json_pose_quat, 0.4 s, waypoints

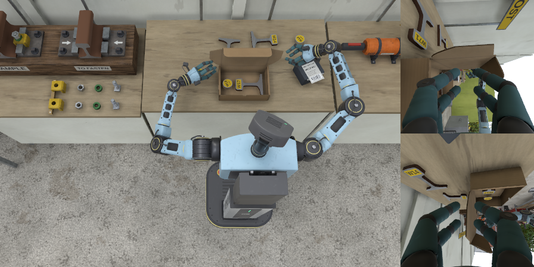R 593 -207 177, 15 75 -64, -98 18 -1, 24, tips 19 -20 131, 19 20 131, -19 20 131, -19 -20 131. L 539 191 167, 48 -88 1, -4 -2 100, 24, tips 19 20 131, 19 -20 131, -19 -20 131, -19 20 131. Base. Camera -330 225 1789, 30 1 -95, 1 -100 -1
{"right": {"position": [0.593, -0.207, 0.177], "rotation": [0.330, -0.581, 0.695, 0.266], "gripper": 0.024, "thumb": [0.019, -0.020, 0.131], "index": [0.019, 0.020, 0.131], "middle": [-0.019, 0.020, 0.131], "ring": [-0.019, -0.020, 0.131]}, "left": {"position": [0.539, 0.191, 0.167], "rotation": [0.683, 0.687, 0.158, 0.190], "gripper": 0.024, "thumb": [0.019, 0.020, 0.131], "index": [0.019, -0.020, 0.131], "middle": [-0.019, -0.020, 0.131], "ring": [-0.019, 0.020, 0.131]}, "base": [0.000, 0.000, 0.000]}

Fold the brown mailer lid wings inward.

{"right": {"middle": [-0.019, 0.021, 0.131]}, "left": {"position": [0.547, 0.223, 0.170], "rotation": [0.620, 0.701, 0.349, 0.039], "thumb": [0.019, 0.020, 0.130]}}
